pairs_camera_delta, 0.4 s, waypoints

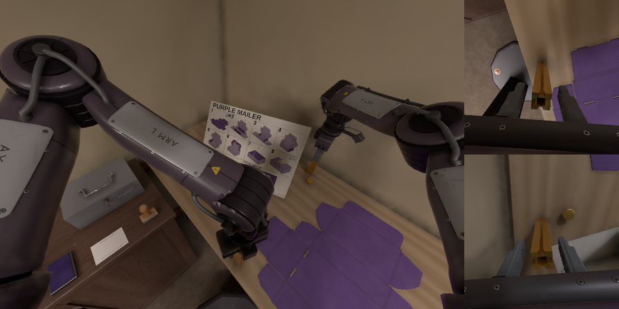R 361 1 720, 0 70 72, -65 55 -53, 48. L 23 253 463, 0 70 71, 92 -27 27, 48. Base. Head 3 46. Camera 641, 0 -70 -72

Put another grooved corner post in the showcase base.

R: position x=+0 y=+4 z=+4 rotation rx=+0.1 ry=+0.2 rz=+0.4 grip=-33 | L: position x=+0 y=+11 z=+12 rotation rx=+0.2 ry=+0.8 rz=+0.4 | base forward=+0 left=+0 turn_left=+0.0 | head pan=+0.1 tilt=+0.0
